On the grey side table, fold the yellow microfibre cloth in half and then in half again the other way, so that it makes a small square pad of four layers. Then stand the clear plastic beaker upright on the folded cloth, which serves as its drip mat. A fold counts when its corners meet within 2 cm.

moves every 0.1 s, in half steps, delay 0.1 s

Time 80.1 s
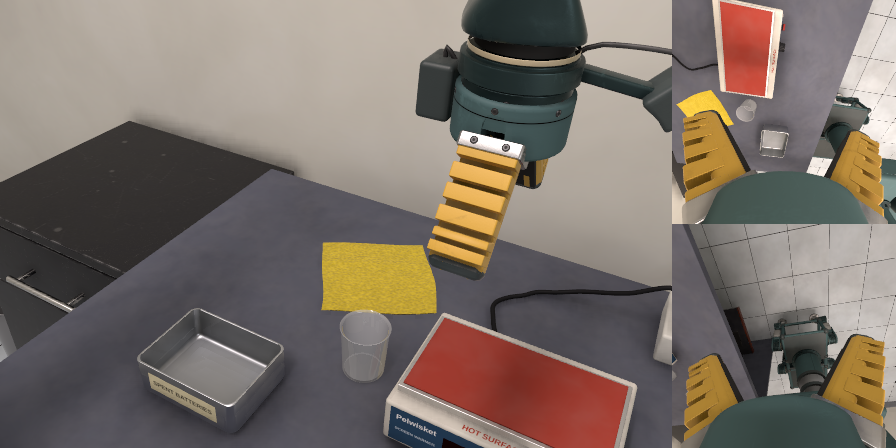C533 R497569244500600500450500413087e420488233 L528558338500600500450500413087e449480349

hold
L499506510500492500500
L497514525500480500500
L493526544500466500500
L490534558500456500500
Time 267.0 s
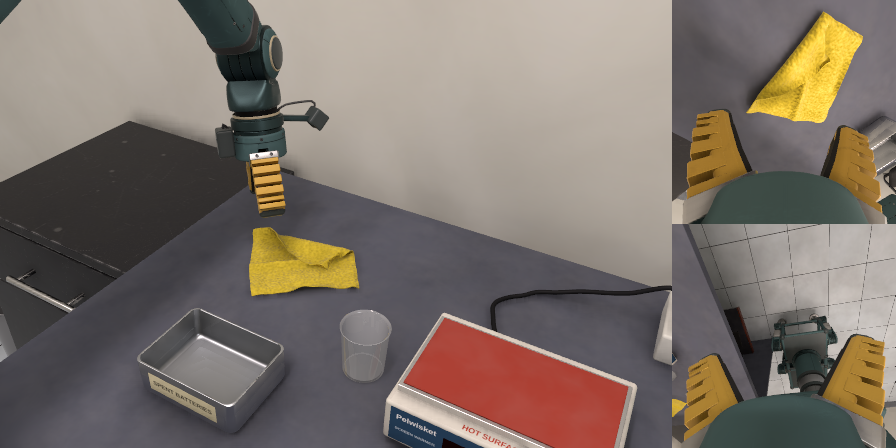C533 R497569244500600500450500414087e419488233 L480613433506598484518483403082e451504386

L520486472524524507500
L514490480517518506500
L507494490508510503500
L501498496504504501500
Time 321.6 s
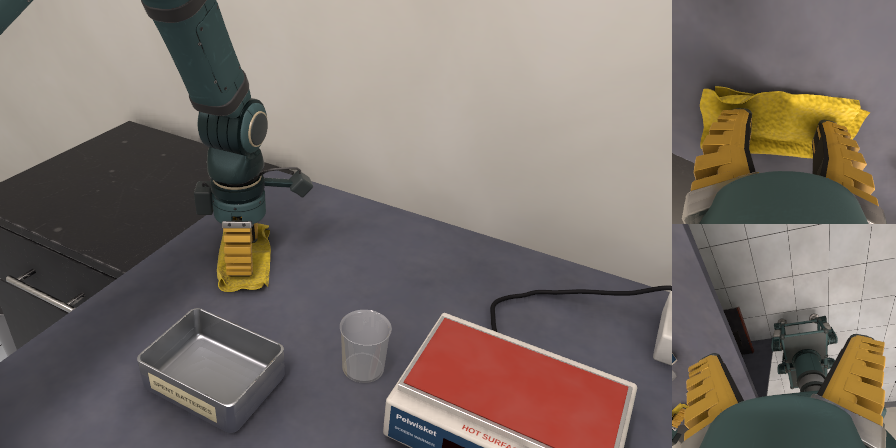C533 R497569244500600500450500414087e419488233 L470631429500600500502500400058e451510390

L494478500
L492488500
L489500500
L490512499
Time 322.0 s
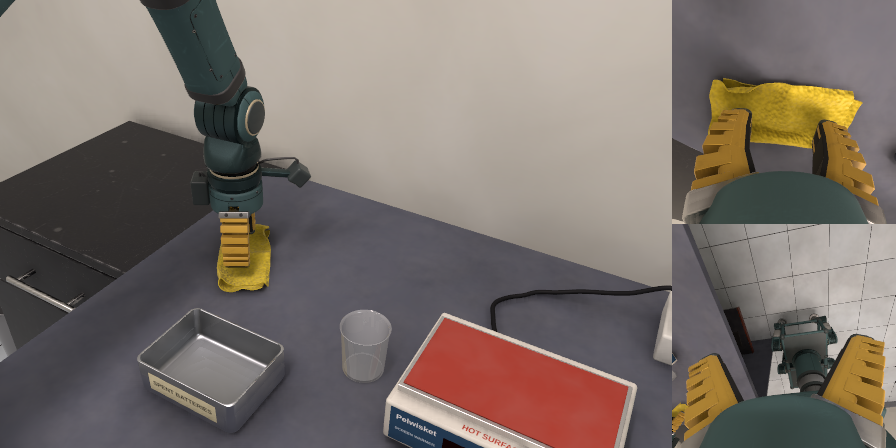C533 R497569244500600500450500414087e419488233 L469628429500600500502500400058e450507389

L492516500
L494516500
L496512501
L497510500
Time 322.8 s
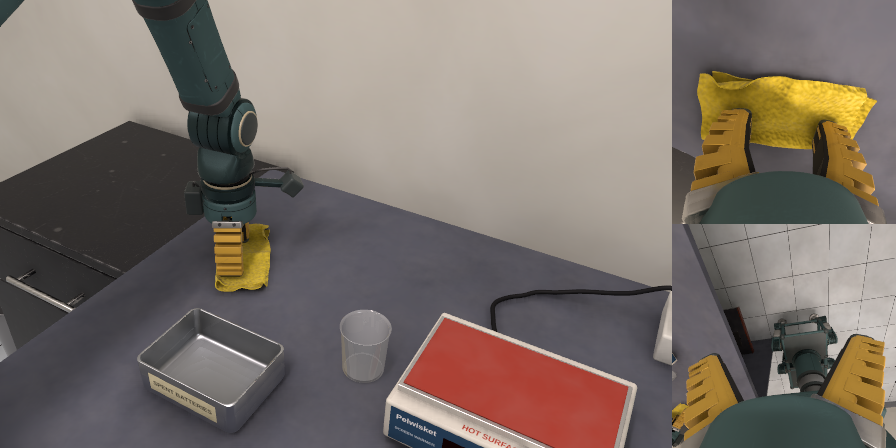C533 R497569244500600500450500414087e419488233 L467631429500600500502500400058e450509390

hold
L500504500500500500492
hold
hold
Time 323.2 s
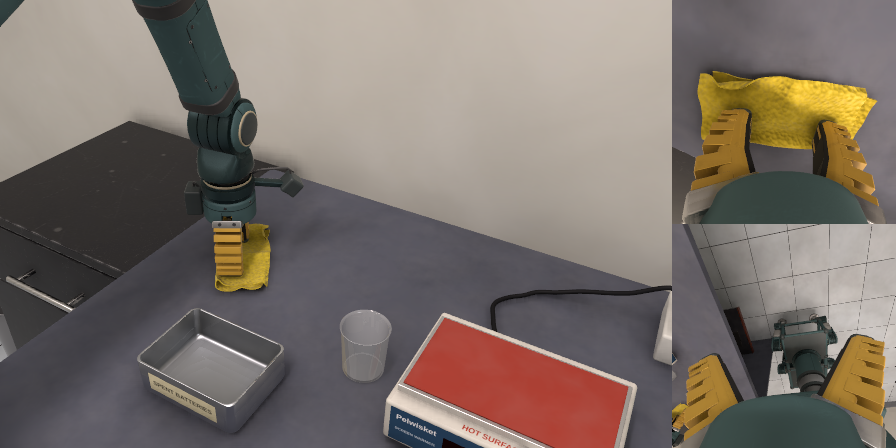C533 R497569244500600500450500414087e419488233 L467631429500600500502500400057e450509390

L500504500500500500504
L500504500500500500490
L500504497500500500494
hold
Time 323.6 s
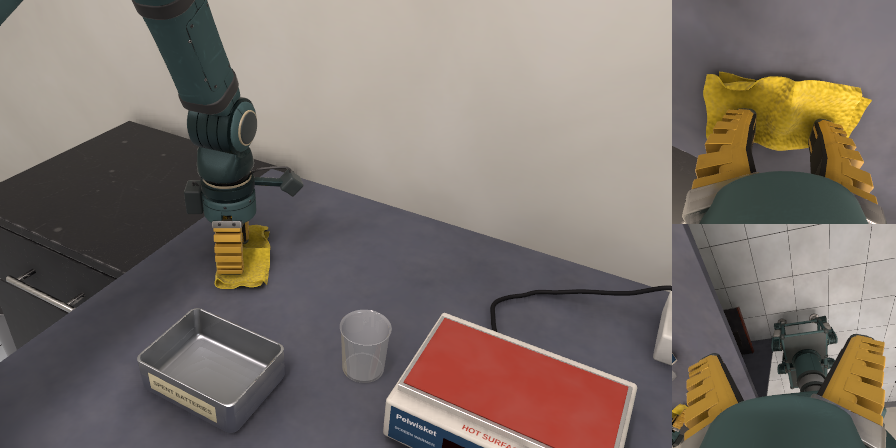C533 R497569244500600500450500414087e419488233 L467631429500600500502500400052e450509390

hold
L500504500
L500504500500500500494
hold
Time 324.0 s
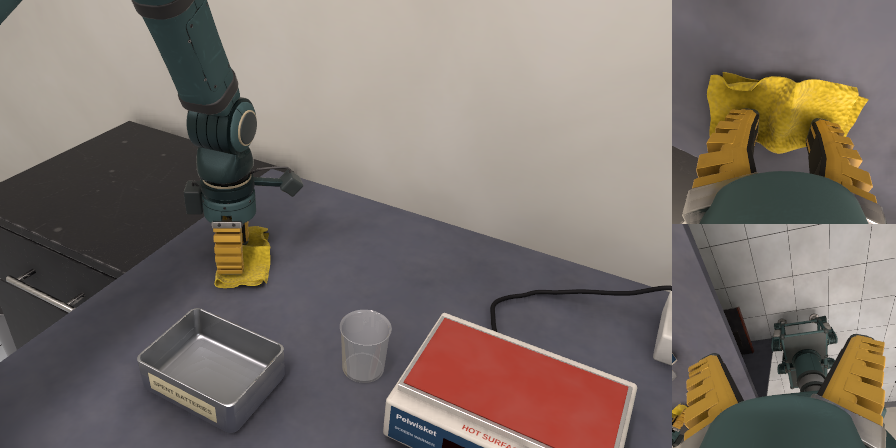C533 R497569244500600500450500414087e419488233 L467631429500600500502500400048e450509390

hold
hold
L500506500499500501493
L500504500
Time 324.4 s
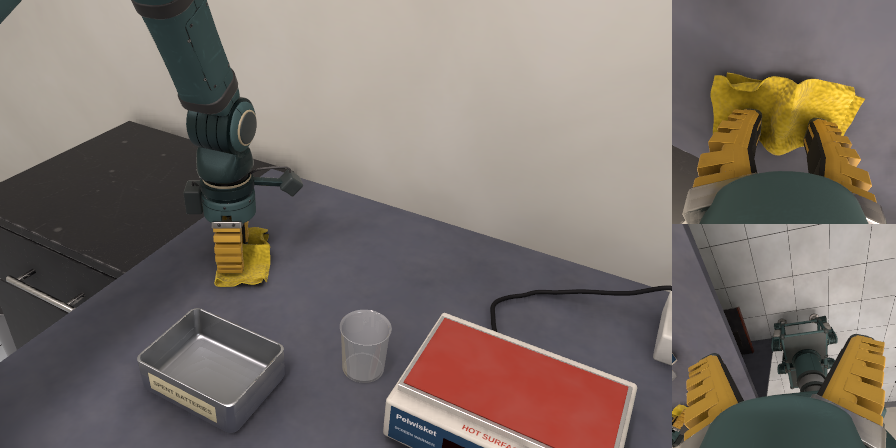C533 R497569244500600500450500414087e419488233 L467631429500600500503500400040e450509390

hold
hold
L501504499500500500494
hold
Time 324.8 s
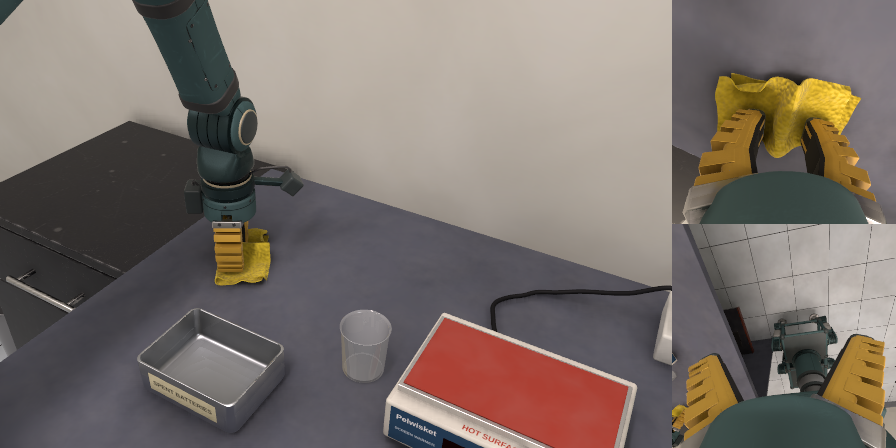C533 R497569244500600500450500414087e419488233 L467631429500600500503500400034e450509390

hold
hold
L500504500500500500493
hold
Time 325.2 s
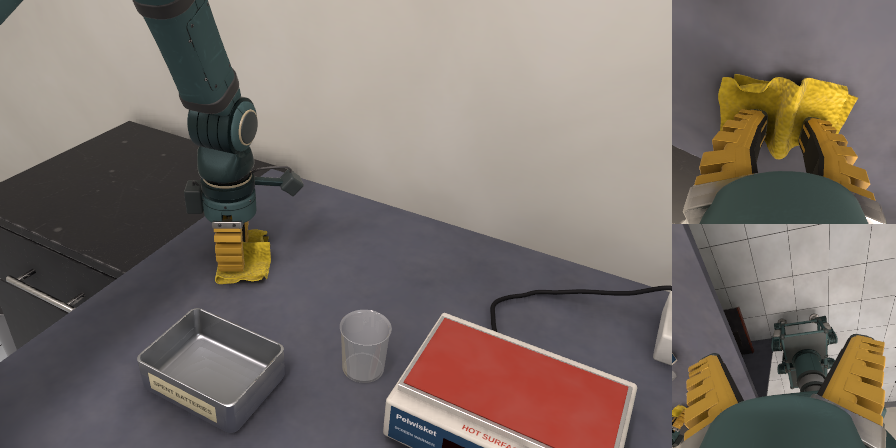C533 R497569244500600500450500414087e419488233 L467631429500600500503500400029e450509390

hold
hold
L501506499500500500494
hold
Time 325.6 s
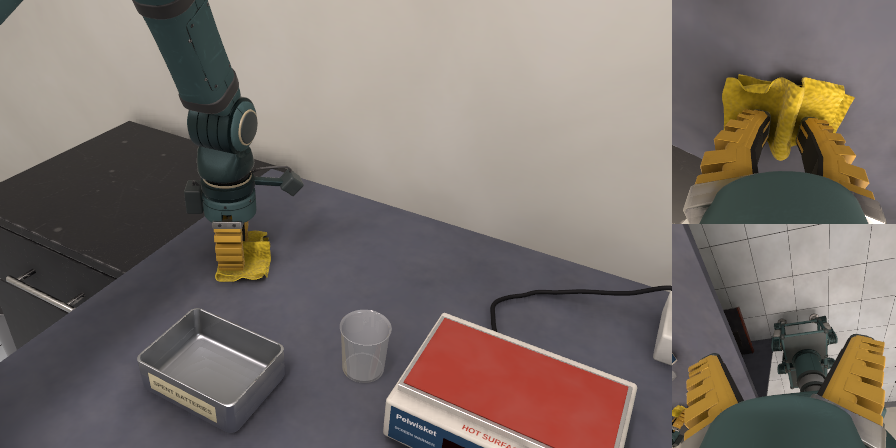C533 R497569244500600500450500414087e419488233 L467631429500600500503500400025e450509390

hold
hold
L499504499
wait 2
L500504500500502500494
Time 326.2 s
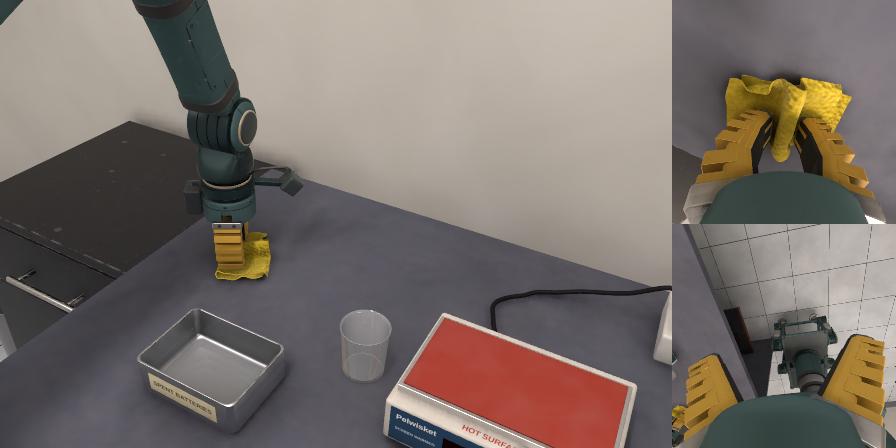C533 R497569244500600500450500414087e419488233 L467631429500600500503500400025e450509390

hold
hold
hold
L501504499500500500495
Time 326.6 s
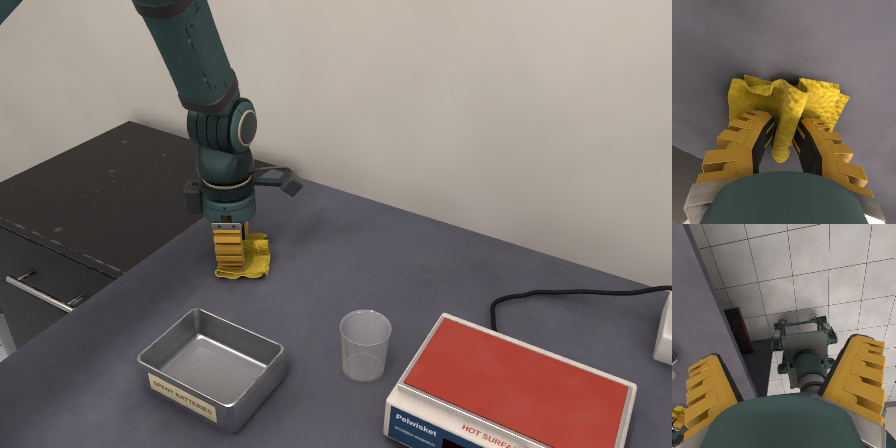C533 R497569244500600500450500414087e419488233 L467631429500600501502500400021e450509390

hold
hold
L500504500499500501493
hold
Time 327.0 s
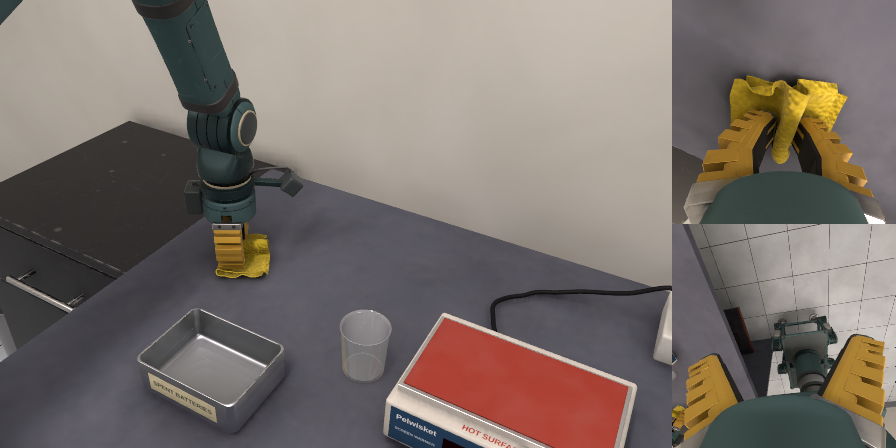C533 R497569244500600500450500414087e419488233 L467631429500600500502500400014e450509390

L500504500500500500500
hold
L500504500500500500493
L501506499
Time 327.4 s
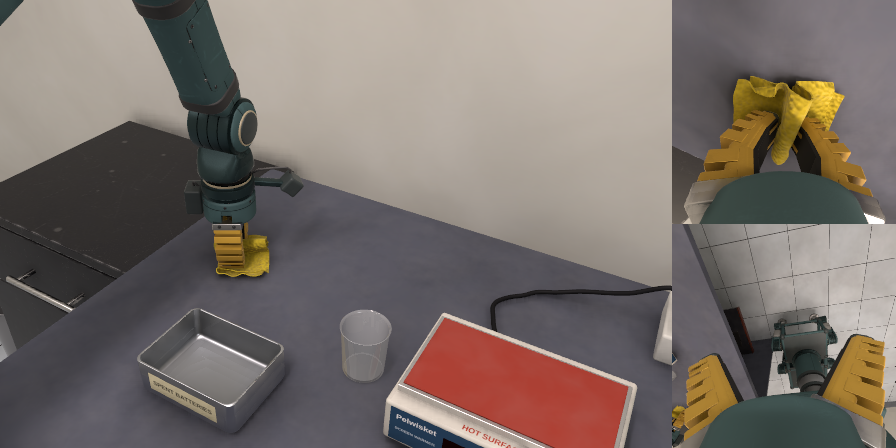C533 R497569244500600500450500414087e419488233 L467631429500600500502500400006e450509390

hold
hold
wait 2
L500502500
L500496500
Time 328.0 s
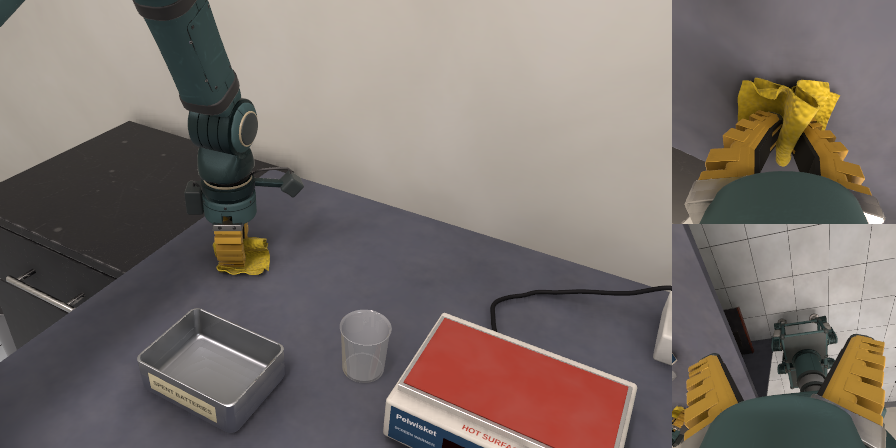C533 R497569244500600500450500414087e419488233 L467631429500600500502500400006e450509390

L500492500
L500486497
L501482499
L500482500
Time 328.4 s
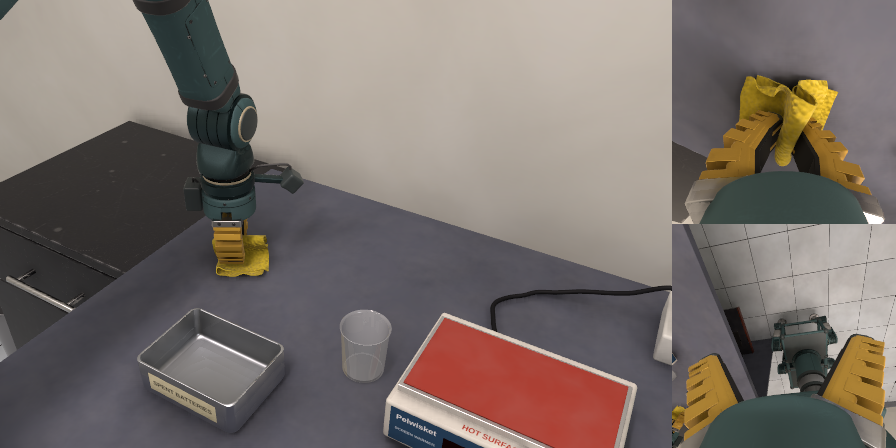C533 R497569244500600500450500414087e419488233 L467629428500600500502500400006e449507389

hold
hold
L500500500
hold
L500496500
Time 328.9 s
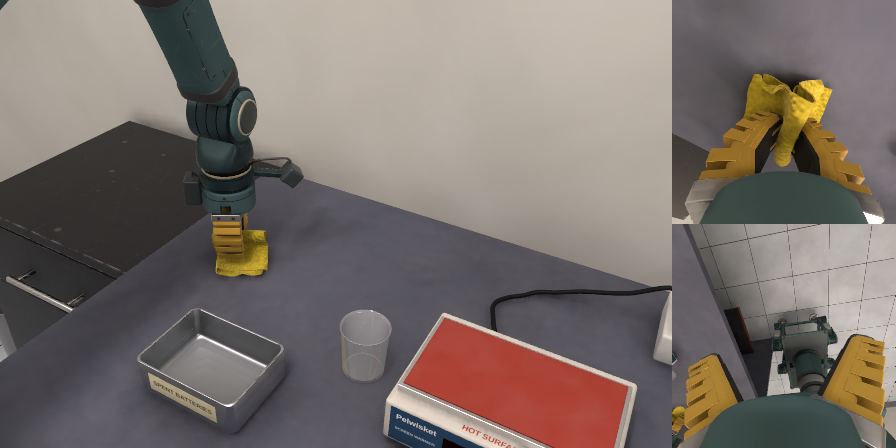C533 R497569244500600500450500414087e419488233 L467627429500600500502500400006e449506389

L504480499
L507464496
L514452491
L521450487499498499500
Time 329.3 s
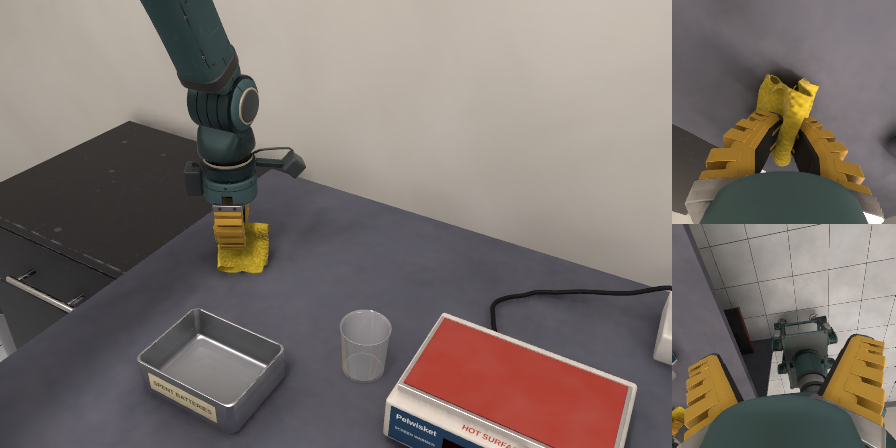C533 R497569244500600500450500414087e419488233 L469621428500600500502500400006e448502385

L525464483484488493500
L525480483470478487500
L530490484465472485500
L532496481462470485500
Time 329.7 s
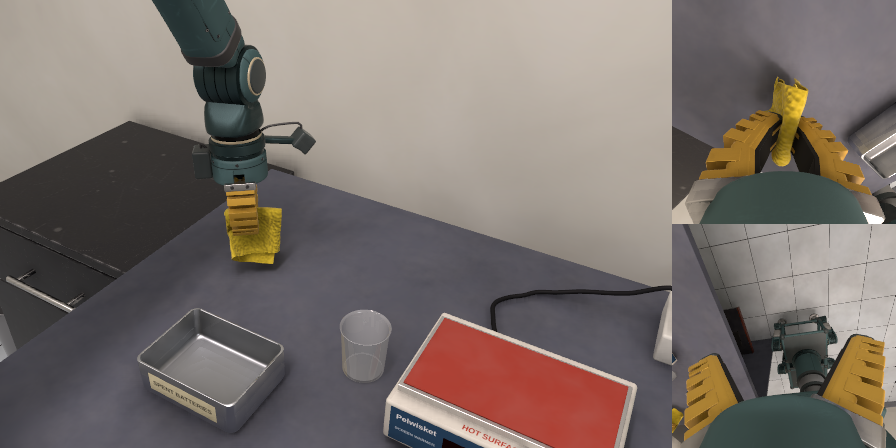C533 R497569245500600500450500414087e419488233 L474615424508598484515483403006e445501386

L537498477462470485500
L537498477462470482500
L537500477462470482500
L537500477463470483500
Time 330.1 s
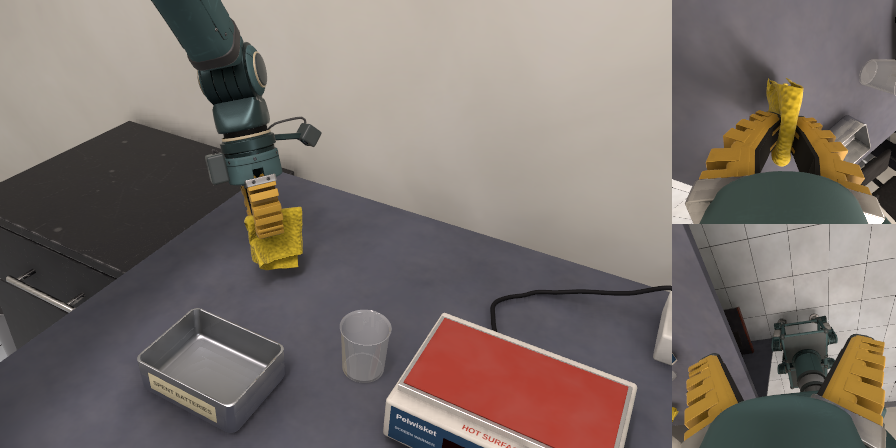C533 R497569244500600500450500414087e419488233 L482615420526589462531455416006e443506392

L537500477462470485500
L537498477460470483500
L535498479463470483500
L535498479465470485500
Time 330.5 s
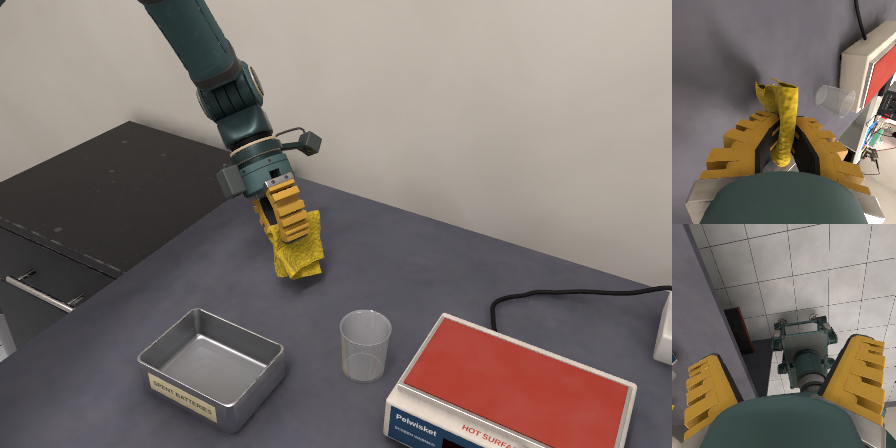C533 R497569245500600500450500414087e419488233 L490615415545572448540431440006e442512397

L531498480469474486500
L524500484473480487500
L514500491484488493500
L506500497
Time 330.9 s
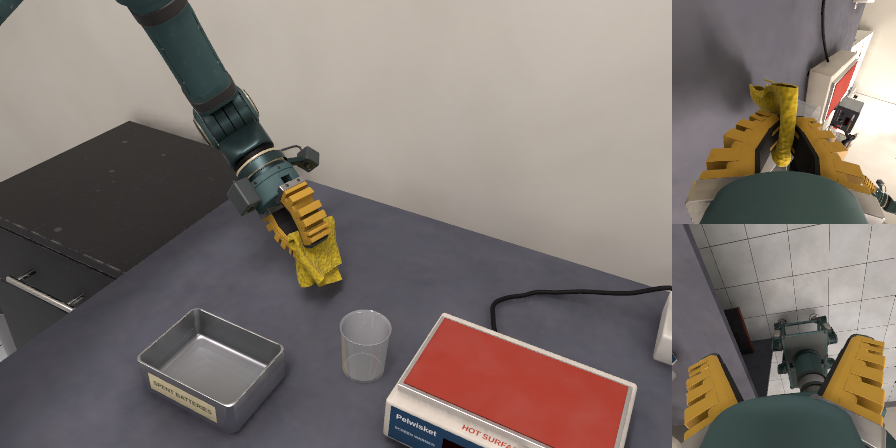C533 R497569245500600500450500414087e419488233 L495614412559558443542418460006e440516400

hold
hold
hold
hold
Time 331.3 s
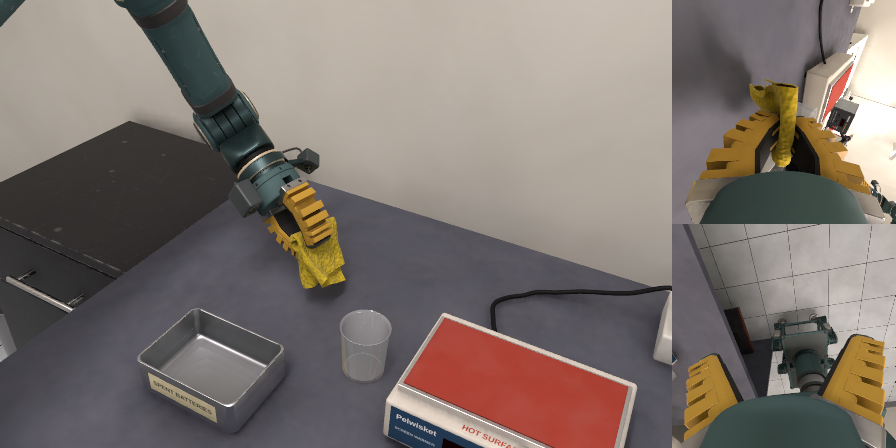C533 R497569244500600500450500414087e419488233 L495614412559558443542418460006e440516400

hold
hold
L492514509
L482528516
L475538523
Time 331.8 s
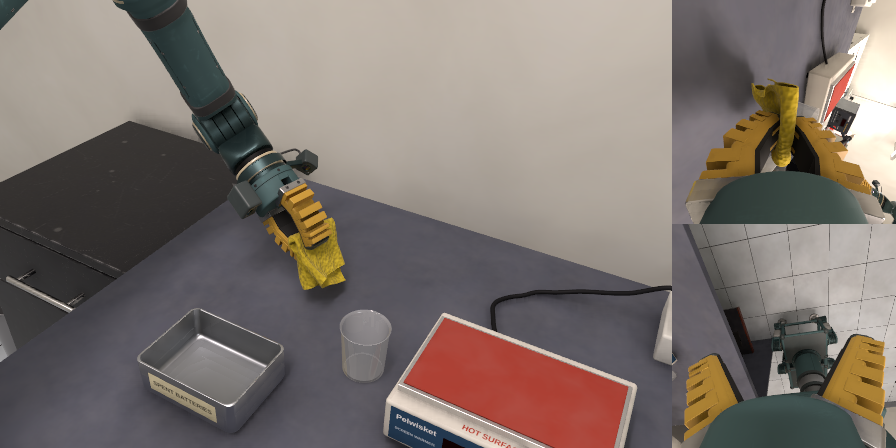C533 R497569244500600500450500414087e419488233 L494617413559558444542418460006e440518401

L473538524
L473534527
L472528528
L470522530
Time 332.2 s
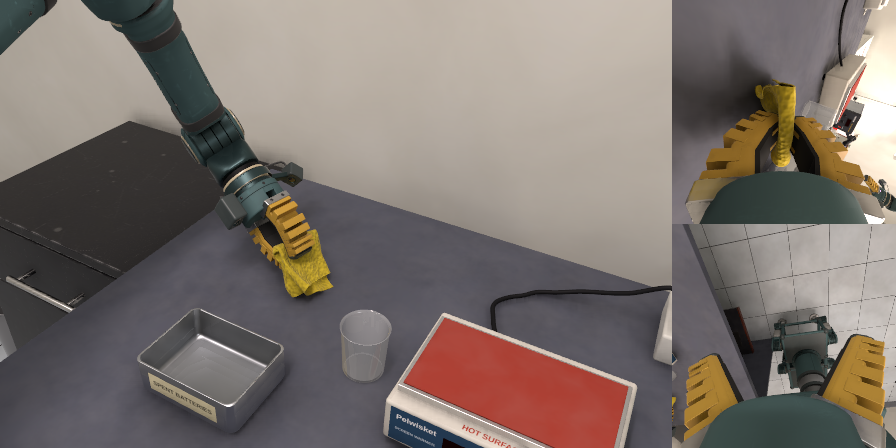C533 R497569244500600500450500414087e419488233 L488624419559558443542418460006e438525405

L469520528
L469516528
L473512527
L483506517
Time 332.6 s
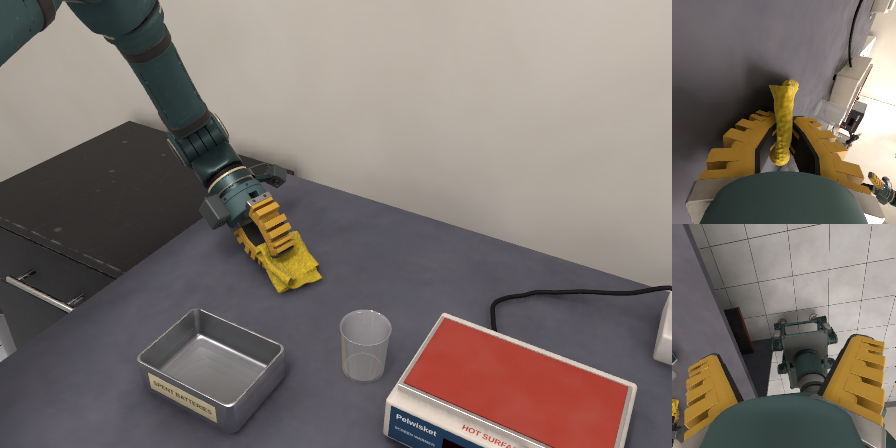C533 R497569244500600500450500414087e419488233 L481628425559558443542418460006e435529408

hold
hold
hold
L500496500500500500518
L500492500
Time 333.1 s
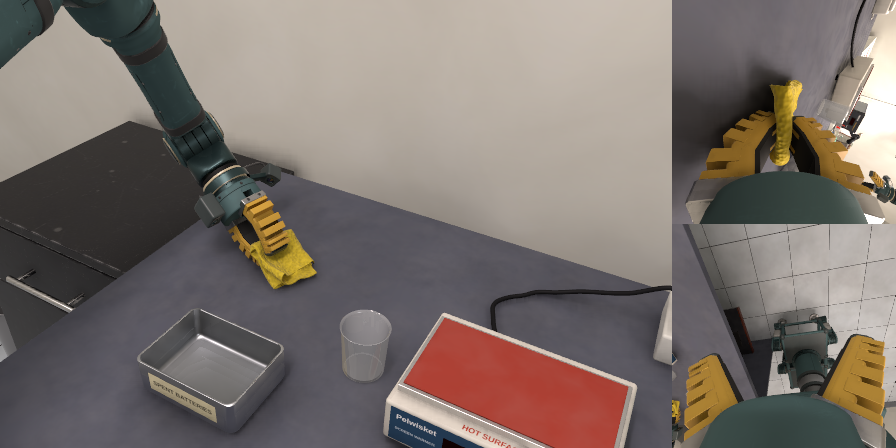C533 R497569244500600500450500414087e419488233 L481628425559558443542418460006e435530408

L499490501
L494492506500500500513
L485494516503500503500
L475492526507500507505
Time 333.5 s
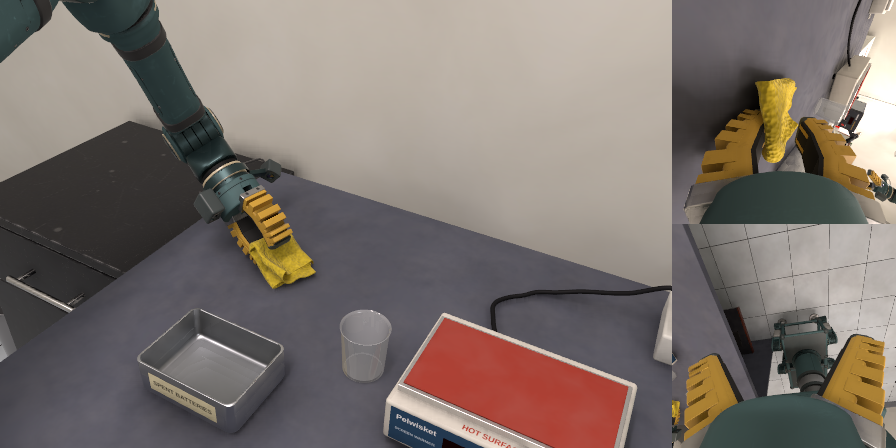C533 R497569244500600500450500414087e419488233 L480626426559558443542418460029e435528408

L473482527513500513500
L476474524518500518506
L489460511526500525500
L497452500530500532510
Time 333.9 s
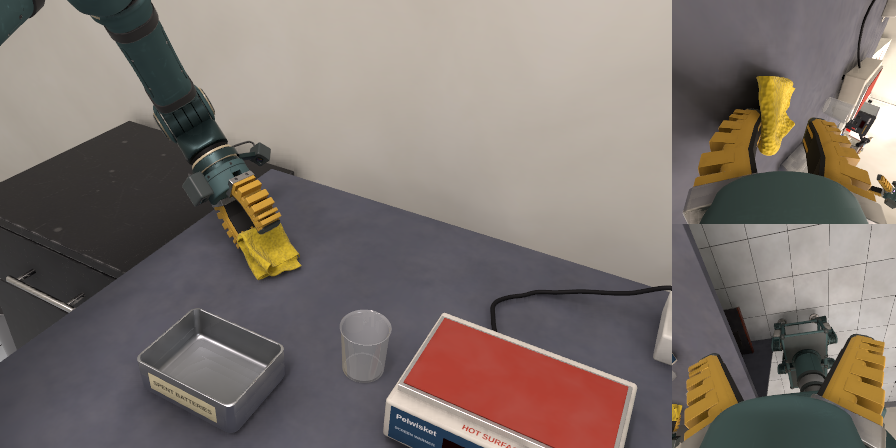C533 R497569244500600500450500414087e419488233 L475622431552569450550428452044e436519404

L503450492534500537500
L504460484537500539514
L503476477540500542500
L501490473538500541511
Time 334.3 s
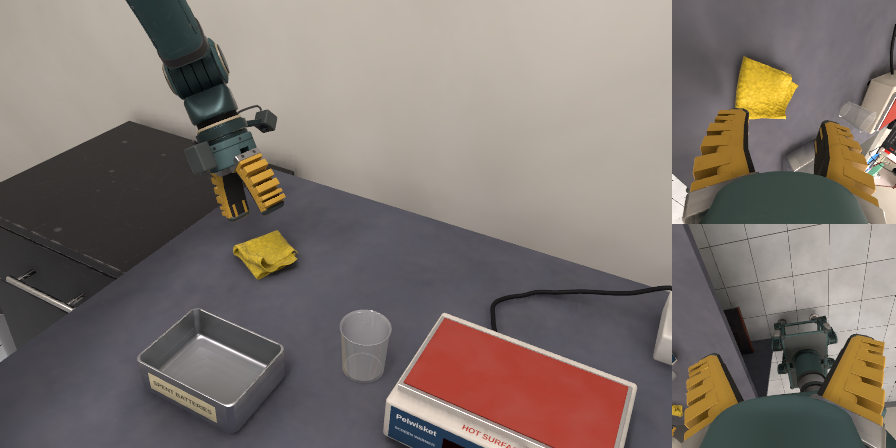C533 R497569245500600500450500414087e419488233 L475612429530591471566458438070e443503389

L503500472536500535500
L503506472533502532506
L501506479526502525500
L501504484518500518500
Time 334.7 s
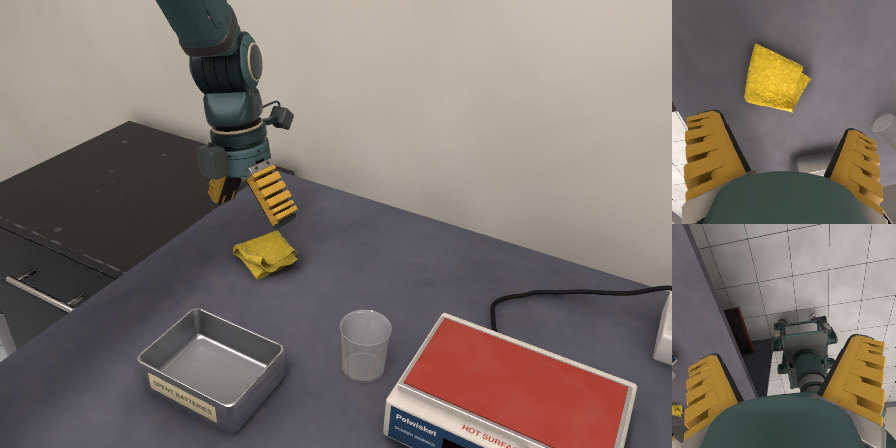C533 R497569244500600500450500414087e419488233 L475613423506600494572491431087e450497379

L501502493510500510500
L500500497
hold
hold
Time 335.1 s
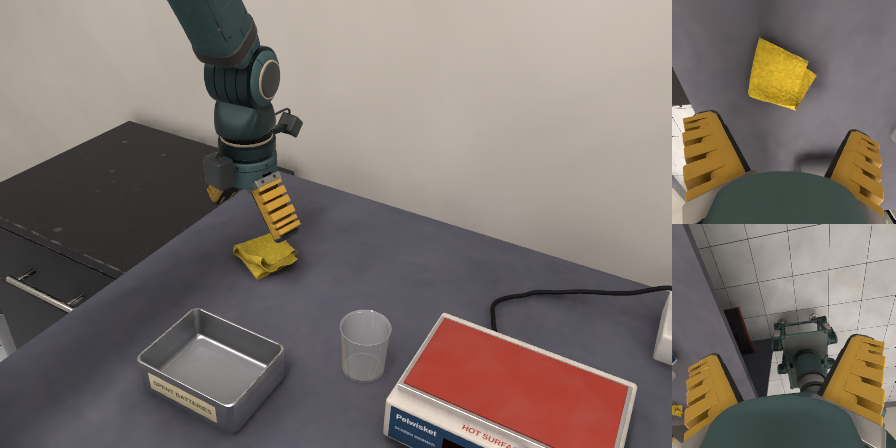C533 R497569244500600500450500414087e419488233 L476613422500600500572500431087e452496377

L506502500500490500500
L511504500503478500500
L518506501507466499500
L523506503508456497500
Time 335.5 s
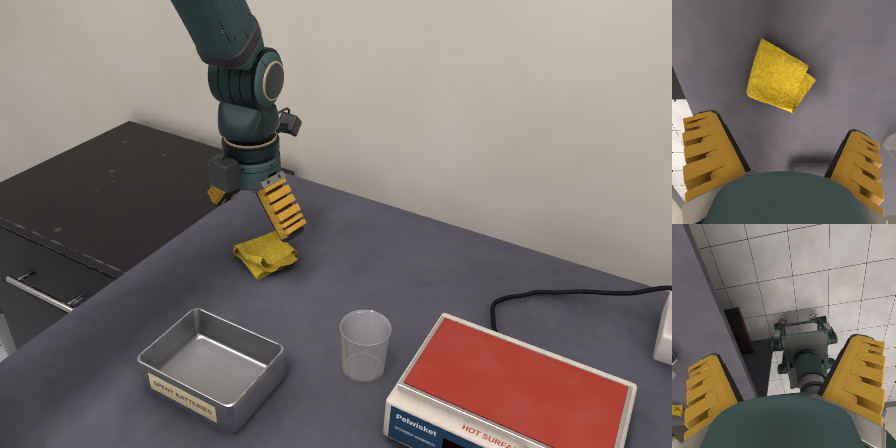C533 R497569244500600500450500414087e419488233 L478613422501600503581501441087e454497376

L527508504508448497500
L528508506510446499500
L530508504511444497500
L528508503511444497500
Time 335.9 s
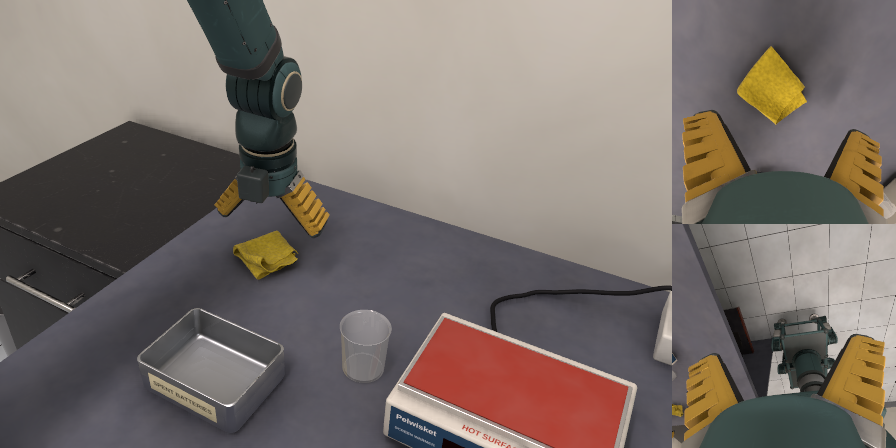C533 R497569244500600500450500414087e419488233 L483615423500600510597502477087e460499372

L525510503511444497500
L524512504511446497500e537520477
L528516506514446500500
L533522507517448503500
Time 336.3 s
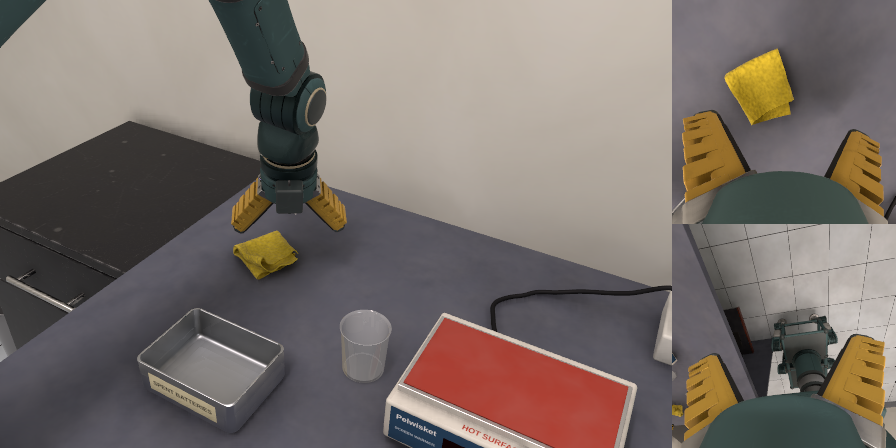C533 R497569244500600500450500414087e419488233 L488617424497599516599501512087e466502368

L534526505520452506500
L528528506520458506500
L520522503517468506500
L513516501513476504500
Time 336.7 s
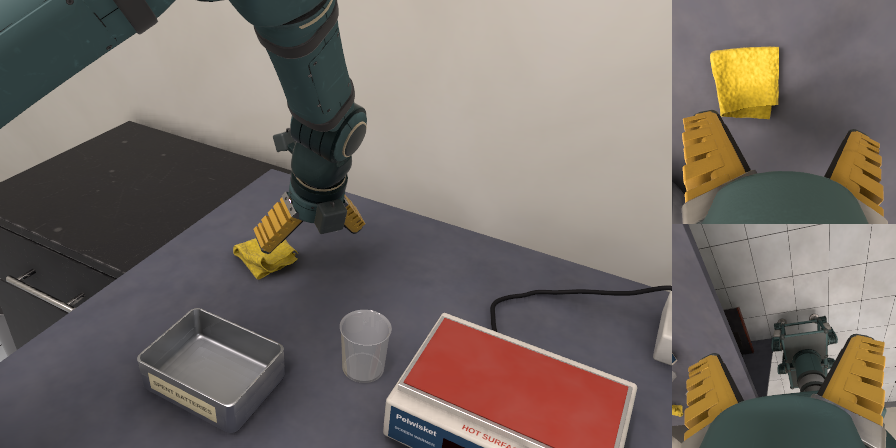C533 R497569245500600500450500414087e419488233 L495623425485595527589501546087e482515357

L507508501507488501500
hold
hold
hold
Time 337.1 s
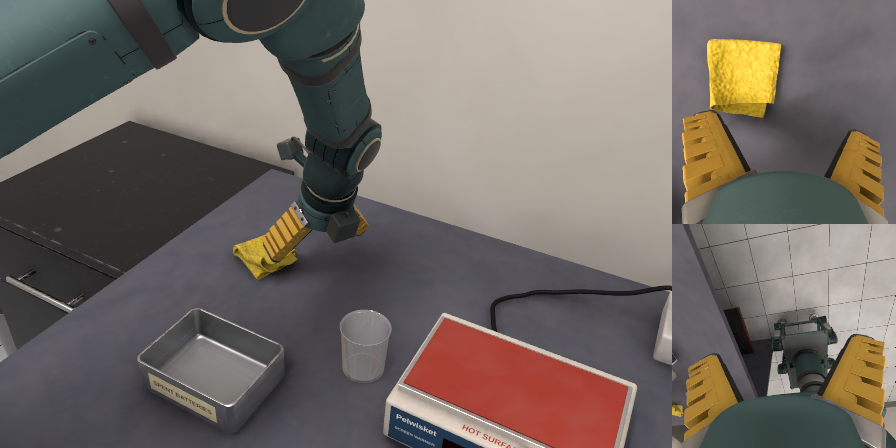C533 R497569244500600500450500414087e419488233 L496624425483594529586500551087e485518355

L496500501497510500500
L493498504494522500500
L486496509492534500500
L482496507490544499500
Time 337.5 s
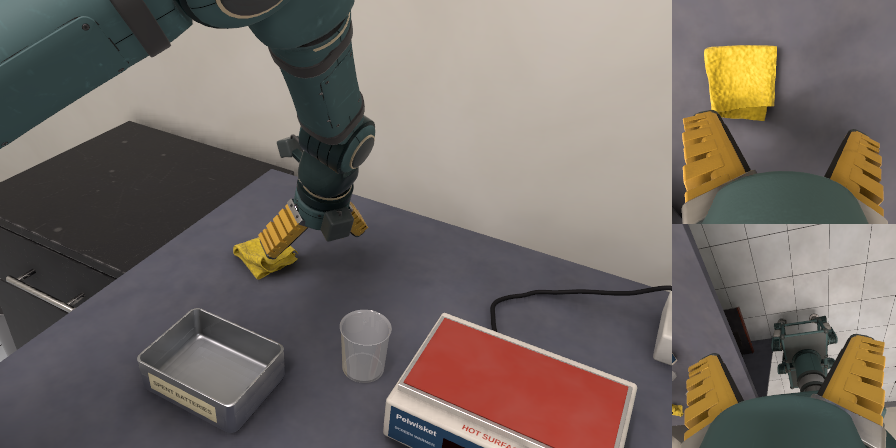C533 R497569244500600500450500414087e419488233 L494623426487595528592502538087e481515358

L477496509487550499500
L479494510484552499500
L479494510484556499500
L480496509486556497500
